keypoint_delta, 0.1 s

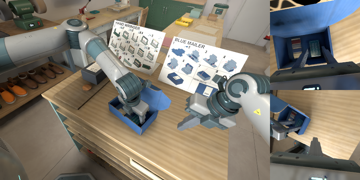R 202 425 259, -24 95 20, 91 29 -29, 0. L 42 538 372, 17 97 20, 76 0 -65, 62. Base. Camera 576, 4 69 72, 100 -6 0

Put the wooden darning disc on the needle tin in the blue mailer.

R500500500 L488444499
